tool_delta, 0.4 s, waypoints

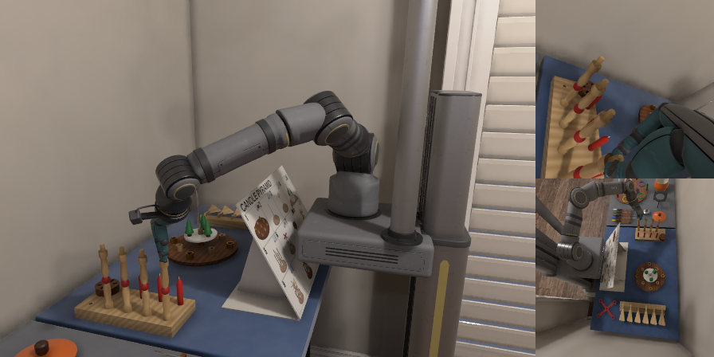R -219 359 761, 0 100 0, -47 0 88, 2, tips 13 26 105, 14 45 106, 5 37 57. Base. Camera 537, 0 25 97, 100 0 0

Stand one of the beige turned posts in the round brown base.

R498512440500500494499t501508498i500499499m500500500 B500500500
